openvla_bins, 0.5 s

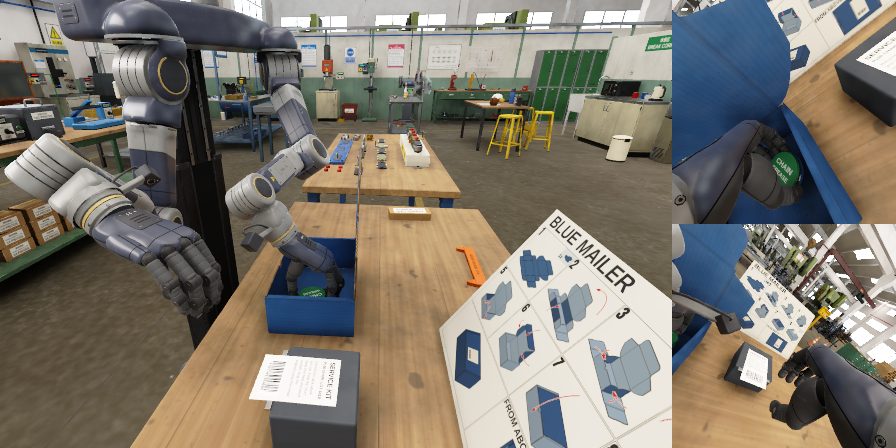R -184 98 440, 29 92 26, 90 -17 -40, 35, tips 15 22 124, 21 72 125, 5 72 125, -13 72 122, -27 74 109. L -43 148 673, -1 91 42, -100 -3 5, 47, tips 17 -11 125, 21 -71 126, 4 -75 125, -12 -69 121, -28 -87 109. Base. Camera 1262, 0 -91 -41

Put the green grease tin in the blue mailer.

128 128 128 128 128 128 92 128 128 128 128 128 128 128 128 128 128 128 128 128 128 128 128 150 138 128 128 128 85 128 128 128 128 128 128 128 128 128 128 128 128 128 128 128 128 128 128
